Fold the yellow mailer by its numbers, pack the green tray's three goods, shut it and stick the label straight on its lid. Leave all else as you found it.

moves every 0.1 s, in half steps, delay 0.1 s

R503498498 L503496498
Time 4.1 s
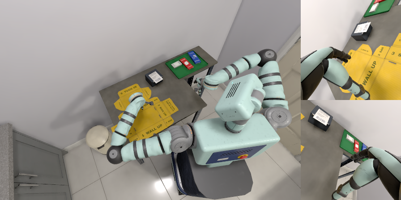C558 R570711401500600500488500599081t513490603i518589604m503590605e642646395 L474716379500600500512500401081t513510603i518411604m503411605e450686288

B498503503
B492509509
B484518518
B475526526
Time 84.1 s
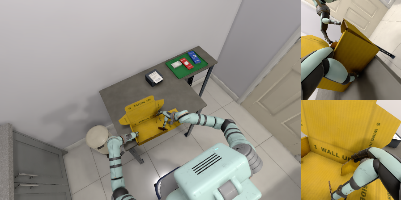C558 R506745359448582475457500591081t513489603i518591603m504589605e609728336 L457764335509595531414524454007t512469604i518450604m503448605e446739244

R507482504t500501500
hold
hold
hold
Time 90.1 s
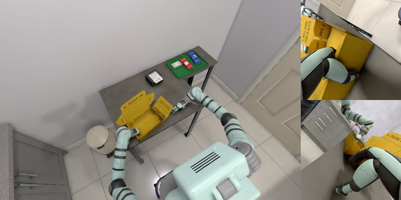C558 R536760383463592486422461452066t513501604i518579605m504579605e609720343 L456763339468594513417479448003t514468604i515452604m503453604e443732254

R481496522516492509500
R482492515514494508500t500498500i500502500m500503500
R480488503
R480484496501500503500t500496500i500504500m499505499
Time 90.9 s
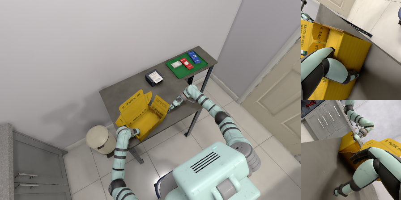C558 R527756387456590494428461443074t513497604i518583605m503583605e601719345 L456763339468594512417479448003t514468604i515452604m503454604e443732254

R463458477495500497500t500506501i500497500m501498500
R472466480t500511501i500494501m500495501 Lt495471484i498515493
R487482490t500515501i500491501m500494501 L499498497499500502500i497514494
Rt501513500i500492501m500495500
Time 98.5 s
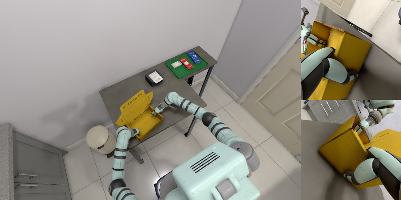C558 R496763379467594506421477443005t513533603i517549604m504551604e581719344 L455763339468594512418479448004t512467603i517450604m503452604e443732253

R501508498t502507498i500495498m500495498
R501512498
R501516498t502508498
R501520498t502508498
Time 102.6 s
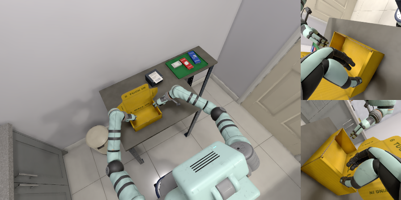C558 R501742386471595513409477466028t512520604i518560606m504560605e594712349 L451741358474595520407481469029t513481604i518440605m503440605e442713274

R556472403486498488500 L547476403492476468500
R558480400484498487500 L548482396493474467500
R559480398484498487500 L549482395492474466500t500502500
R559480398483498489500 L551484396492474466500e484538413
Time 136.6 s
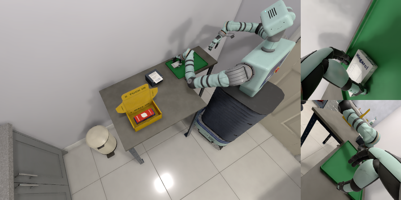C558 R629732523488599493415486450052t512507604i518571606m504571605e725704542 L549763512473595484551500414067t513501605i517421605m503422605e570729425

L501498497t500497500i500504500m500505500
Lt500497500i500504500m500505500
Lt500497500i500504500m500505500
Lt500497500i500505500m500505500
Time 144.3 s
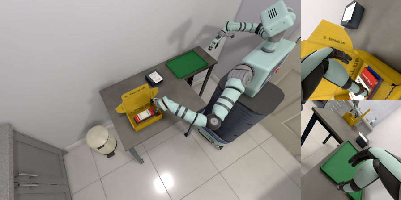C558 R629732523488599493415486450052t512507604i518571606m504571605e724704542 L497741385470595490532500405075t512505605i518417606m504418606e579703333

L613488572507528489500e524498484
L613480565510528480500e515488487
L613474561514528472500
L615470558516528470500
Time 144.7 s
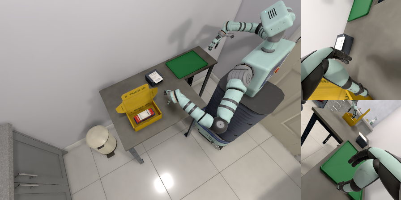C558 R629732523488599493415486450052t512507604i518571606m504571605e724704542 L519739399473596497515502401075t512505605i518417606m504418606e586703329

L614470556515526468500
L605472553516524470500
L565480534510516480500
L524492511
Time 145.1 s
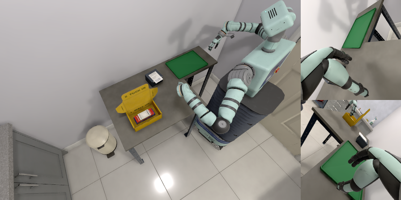C558 R629732523488599493415486450052t512507604i518571606m504571605e724704542 L544734412495599511496510401075t512505605i518417606m504418606e586699327

hold
hold
L502496499
hold
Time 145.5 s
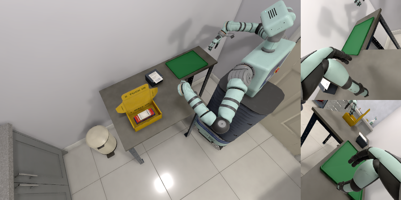C558 R629732523488599493415486450052t512507604i518571606m504571605e724704542 L549732415501599514492514401075t512505605i518417606m504418606e586699327

B497501499
B489504497
B478509494
B466514491
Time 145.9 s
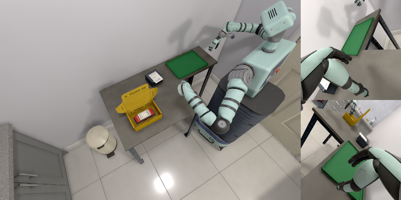C558 R630733521488599492414486451052t512507604i518571606m504571605e726704540 L550732414502599513492513401075t512505605i518417606m504418606e587699326

B456518489
B449521487
B444523486
B442524485
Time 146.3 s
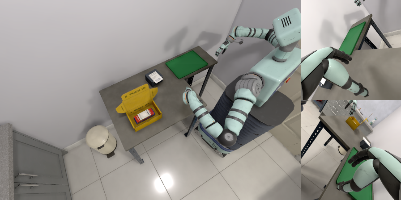C558 R641732500488599493413486454052t512507604i518571606m504571605e736704520 L557732396502599514488514402075t512505605i518417606m504418606e590699309

B444523485
B447522486
B452520488
B461516490
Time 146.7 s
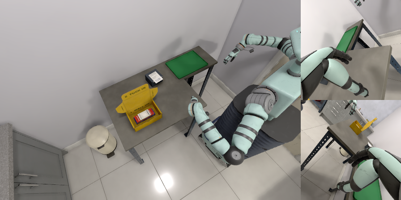C558 R651732479487599494411486457052t512507604i518571606m504571605e748704491 L563732378502599514484514402075t512505605i518417606m504418606e592699288

B470512493
B481507495
B493503498
B500504500
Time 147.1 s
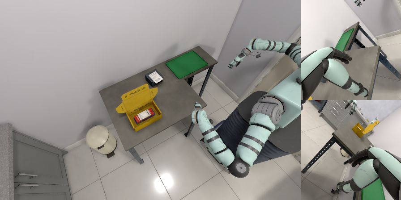C558 R657732464487599495410486459052t512507604i518571606m504571605e754704475 L567732366503599514482515403075t512505605i518417606m504418606e593699276

B501509500
B501515498
B500522498
B500528498
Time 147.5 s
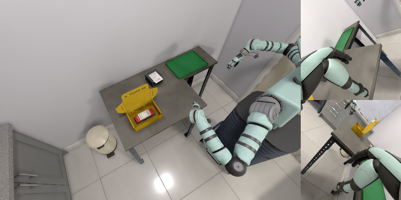C558 R653733464487599494410486460052t512507604i518571606m504571605e751704473 L562732366503599513482513403075t512505605i518417606m504418606e590699274

B500534497
B500539497
B500544497
B501548496
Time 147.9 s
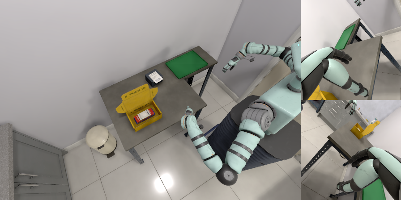C558 R641732455487599494409486460052t512507604i518571606m504571605e740704464 L549732357503599514481514403075t512505605i518417606m504418606e577699267

B501553495
B501557495
B500561495
B500564495
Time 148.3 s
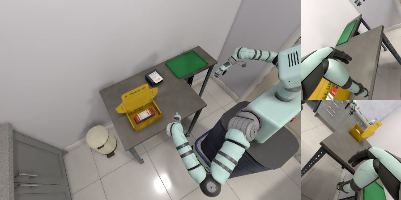C558 R625732444487599494409486461052t512507604i518571606m504571605e722704451 L532732348503599514480514403075t512505605i518417606m504418606e557699256

B501567495
B501569494
B501570494
B501571494
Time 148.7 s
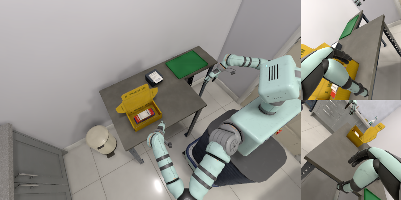C558 R602732429487599495408486463052t512507604i518571606m504571605e699704434 L507732334503599514478514403075t512505605i518417606m504418606e531699242

B501572494
B500572494
B500572495
B501571495
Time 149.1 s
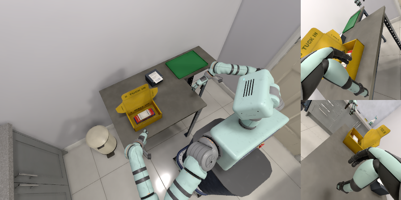C558 R576732413487599495407486465052t512507604i518571606m504571605e674704417 L480732320504599513476514404075t512505605i518417606m504418606e502699227

B501568494
B501566494
B501564495
B501561495
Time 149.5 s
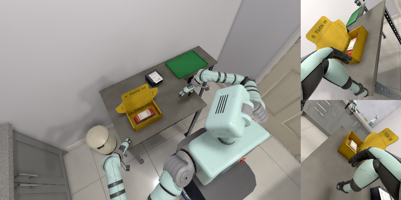C558 R551732398487599495407486466052t512507604i518571606m504571605e649704400 L453732307504599513475514404075t512505605i518417606m504418606e474699214

B500557495
B500553496
B500549496
B501544496
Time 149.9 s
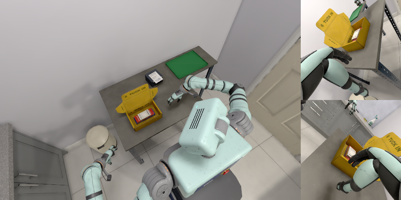C558 R528732385487599495406486468052t512507604i518571606m504571605e628704387 L429732295504599513473514405075t512505605i518417606m504418606e450699203

B501538497
B500533498
B500527498
B500521498
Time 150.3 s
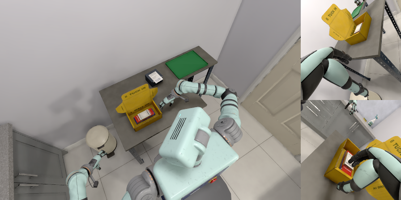C558 R515732378487599495406486469052t512507604i518571606m504571605e614704378 L414732289504599513472514405075t512505605i518417606m504418606e434699196

B500516499
B500510499
hold
hold
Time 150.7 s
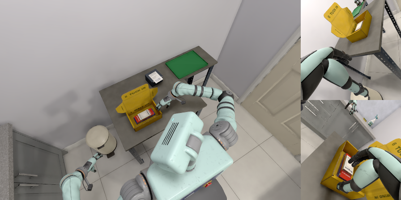C558 R510732375487599496406486469052t512507604i518571606m504571605e608704374 L409732286504599513472514405075t512505605i518417606m504418606e427699193

hold
hold
hold
hold
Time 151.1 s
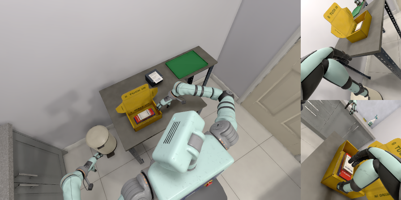C558 R511732375487599495406486469052t512507604i518571606m504571605e608704374 L410732286504599513472514405075t512505605i518417606m504418606e427699193

E490499
E465498
E433497
E407495
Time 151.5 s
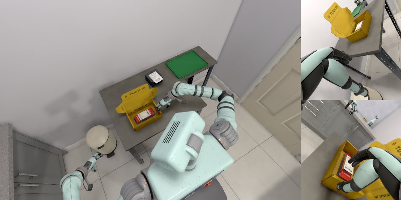C558 R510732375487599495406486469052t512507604i518571606m504571605e608704374 L410732286504599513472514405075t512505605i518417606m504418606e427699193

E399495
E411495
E442497
hold
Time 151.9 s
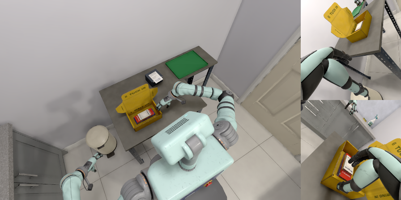C558 R510732375487599495406486469052t512507604i518571606m504571605e608704374 L410732286504599513472514405075t512505605i518417606m504418606e427699193

hold
hold
hold
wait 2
R493484512506490501500t500499500i500502500m500502500 L520484546503520506500t500502500i500498500m500497500
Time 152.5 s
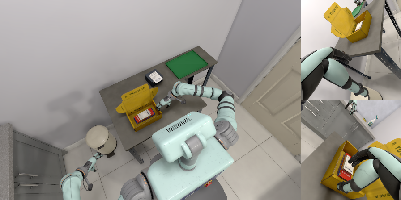C558 R510732375487599495406486469052t512507604i518571606m504571605e608704374 L410732286504599513472514405075t512505605i518417606m504418606e427699193

R485470526513478505500t500493500i500507500m500508500 L537470594507540513500
R482466533516474504500t500487500i500513500m500513500 L541466612508548514500
R482468533514476503500 L542464610511548513500
R482466531516476504500 L544462607510546515500e433480616
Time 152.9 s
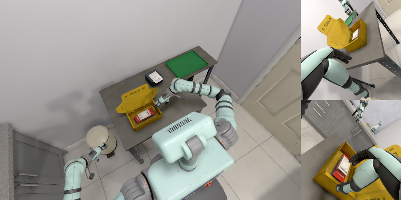C558 R507728380485599501411487456065t512501605i518578606m504578606e603702377 L416728303501599516449514415079t512506605i518414605m504415606e414695206

R484464528515476506500 L544462607510546515500e443496626
R484464528515476506500 L544462607511548513500e457516639
R483466530516476504500 L543464608511548513500
R482466531516476504500 L542464610510548515500
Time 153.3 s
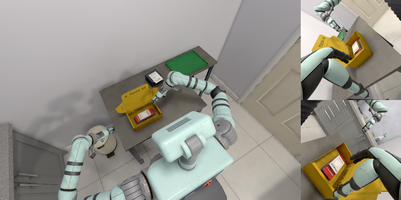C558 R503720387480598509422490439078t512494604i518585606m504584605e595699380 L424721327498597523421512439079t512506604i518415606m504415606e402694233

R482466531516476504500 L544464609510548515500
R482466531516476504500 L544462609511548513500
R483466530516476504500 L544462609513548514500
R483466530516476504500 L545464608512548516500
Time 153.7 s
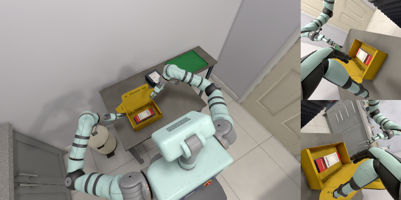C558 R499715394476596515433495426078t512494604i518585606m504585605e587694383 L432715348497596529406507468079t512506604i518415606m504415606e401696266

R485468526513478505500 L542466601510544515500
R491478516510486503500 L528476561506526510500
L513488518
L504494497502502501500
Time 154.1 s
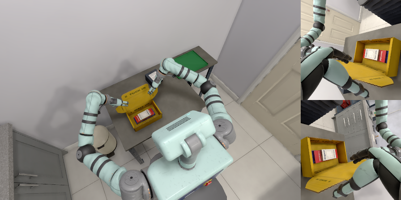C558 R495708401469593521448501415078t512494604i518585606m504585605e579690384 L440708372499593536400498502079t512506604i518415606m504415606e409691291

R501496494 L500496496
hold
hold
hold
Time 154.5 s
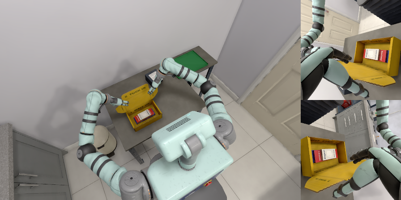C558 R495708401469593521448502415078t512494604i518585606m504585605e580690384 L440708371499593537400498503079t512506604i518415606m504415606e410691292

R502498501 L501498498
R502498501 L499498497
L499498497
L501498498
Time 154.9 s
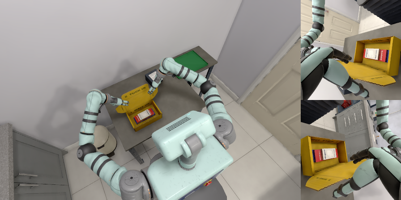C558 R495708401469593521447502415078t512494604i518585606m504585605e579690384 L440708372499593537400498503079t512506604i518415606m504415606e410691292

hold
hold
R494522503 L501522507
R485546510 L502546517
R482556513 L501556523
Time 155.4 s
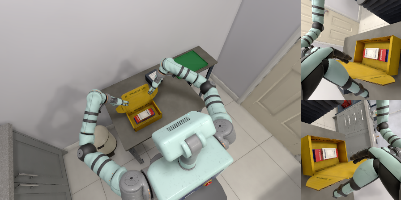C558 R494710402469593521447502415078t512494604i518585606m504585605e579691384 L440710373499593537400498503079t512506604i518415606m504415606e410693292

R482552511500504500500t500502500i500498500m500499500 L500550521503496499500t500498500m500502500
R489530503501518503500t500505501 L503528511504482500500t500497501m499500500
R497506494503532506500t500502500m500498500 L505506498506468501500t500494502i500502501m500501500
R505496487503540506500t500503501m500499500 L510496490507462499500t500499500i500503500m500502500
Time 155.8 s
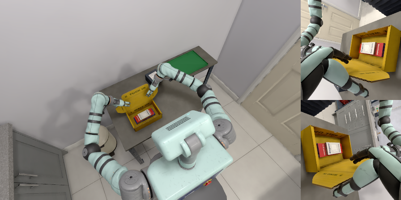C558 R490721405470593522443501418075t512495604i518583606m504584605e576697382 L440721377497593537400498497077t513505605i518415606m504416606e413699293

R507496483503540504500t501505501i500498501m500498500 L512496486505460498500t500499500m500503500
R504496484503540504500t501507501i500496501 L511498488503460499500t500501499m500499499
R503498486501540503500m499498500 L509498489503460499500t500498500m500501500
R502498485499540502500 L510498490504460497500t501495501i500502501m499502500e496512482
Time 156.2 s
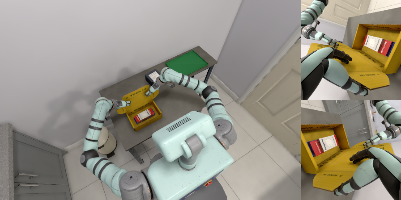C558 R491721402476591533421501439071t511499605i518581606m505583605e585700381 L442721375485591538406499467073t512503605i518418606m504417605e410702286

R498498483499542502500 L514498492502460497500e499510490
R496498482498542503500t502503500 L516498493499458497500t502495501i500503501m499504500e499504497
R495498484496540503500m498498500 L517498494499458497500
R493498484496540500500 L518498496499460497500
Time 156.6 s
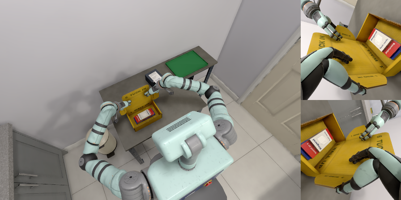C558 R491721399486591539406499466065t510502605i518579607m505582605e588700381 L444721373476591533420500440068t510499605i518420607m505417605e409703283

R493498484496540500500t503502500i500498499m499498500 L517498498500462496500
R492498486496536503500 L516498500498466495500t503498500
R491498488496530503500t503503500i500498499m499498500e479506500 L513498501498470495500
R491498491495526502500t502504500i500498500m499498500e477506501 L512498502498472495500i500501500m499500500
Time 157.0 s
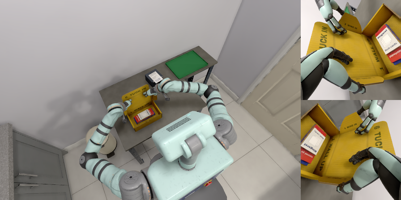C558 R490721396495592538400499491062t510504605i518577606m505580605e585699382 L447721373470592525438502422065t510498606i518421607m505420605e409702286

R490498492495526502500t502504500i500497500m499497500e477502501 L513498505498474495500t503498500m499500500
R490498492495526502500t502504500i500497500m499497500 L513498505498474495500i500502499
R491496491495524502500t502504500i500497500m499497500 L511496504498476495500t502498500m499500500
R495496493496514500500t502505500i500497500m500497500 L509496500499486497500t502498500i500502499m499500500
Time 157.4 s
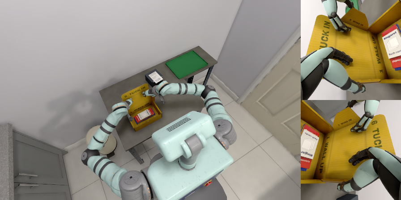C558 R488721395502594535401497514055t511507605i518574606m504576605e581699382 L450721374470594517458503409061t511496605i518422607m504423605e411702289

R499496497500502500500i500497500m500497500 L503496499500498500500t502497500m500501500
R506496501503486499500t502501500i500499500m500499500 L496496495501514503500t502496500i500502500m500502500
R511494504505474498500t501496500i500503500m500502500 L491494495502526505500i500502500
R512494507507468499500t501493500i500505500m500503500 L490494494502532505500t501496500i500503500m500502500
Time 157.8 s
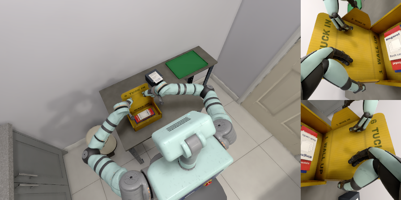C558 R488721394503594534401498515050t512510605i518571606m504573605e580698382 L450721374470594516459502409058t512494605i518424606m504423605e411702290

R512494507506466501500t501493500m500503500 L488494493502534505500t500505499i500499500m500499500
R509494505504472500500t501495499 L490496494503528504500t500506499
R505496503t501497499 L495496497t500507499
hold
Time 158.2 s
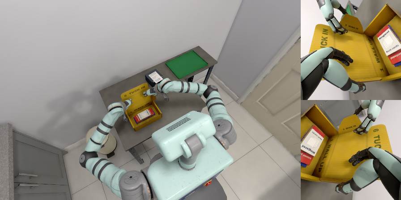C558 R489720396495593538400497494060t512503605i518575606m504576605e585699382 L448720373471593524440502420057t513495605i518426606m504424605e409702286

hold
R501496498500498500500 L501496498500502500500
R505494498503490499500t500501501 L497494496501510503500t501499500
R509494500503480499500 L497494494503520504500t501498500
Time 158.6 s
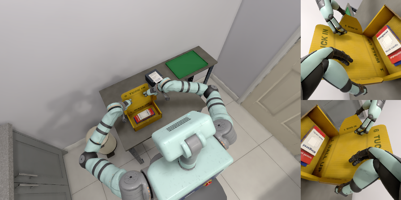C558 R490720396494592538401498490063t513500604i518576606m504576605e585699382 L448720373472593525437502422064t512501604i518424606m504423605e409702285

R512494502504472500500 L492494493503528504500
R515488506505470498500t500502500 L486488492502528505500t500498500
R523462508503482499500 L480462487500518504500t500498500
R535436508499494502500t500497500i500505500m500504500 L478432478500504500500t500495500i500501499m500503500
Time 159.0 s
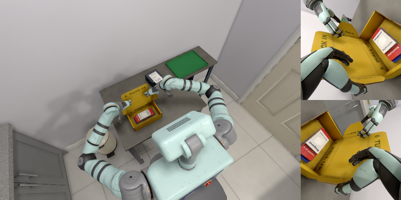C558 R492719397487591539404499471062t513501605i518576606m504576605e589698381 L445719372474591532424501435063t513499604i518424606m504423605e408701283

R550436505489498508500m500505500 L485424478504490493500t500493500i500506499m500508500
R564454501475498516500 L498428483507478483500t500493501i500510500m500511500
R578482495459498528500 L514440492510462474500t500493500i500506500m500505500
R586504493448498535500 L526448498514450467500t500495500i500505500m500505500
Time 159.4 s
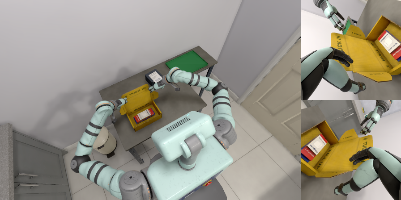C558 R502707398480593530406490468069t513498605i518580606m503580605e599692381 L442705369477592533428507431051t513493604i518429605m504430605e404693280

R591514493445496538500e581562445 L531452501516446463500t500496500e503504504
R586514493447496537500 L530456503517446461500t500498500i500502500m500502500e507508513
R553508495467498523500 L533464507517446461500t500494500i500505500m500503500e511508525
R516502495487500507500 L536470513517446461500t500496500m500505500e519510540
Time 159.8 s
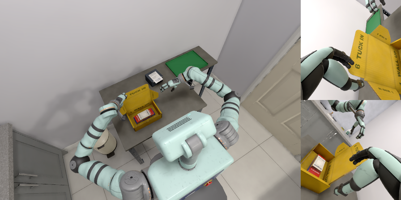C558 R520709396454589493414454477070t513498605i518581606m503581605e617703369 L449695369489592536465531411042t513488604i518434605m504434605e404692280

R499500497 L544480527515446460500t500496500i500504500e532514561
L554488539515446460500t499496500i500504500m500505500e549518580
R501498498 L561496547516446463500e565524589
L562500546517450466500t499500500i501500500m500501500
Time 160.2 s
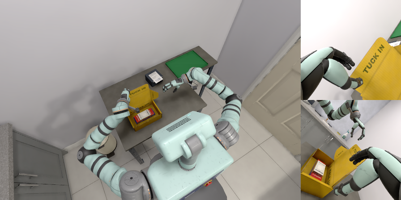C558 R522710396452587489416450480070t513498605i518581606m503581605e618705368 L459690376499590544514544411032t513484604i518439605m504439605e411694293

L540500527510468478500t500496499i500503499m500502499
Lt500499500i500501500m499500500
L497498496501498498500t501498500m500501500
Lt501495500i500503500m500502500
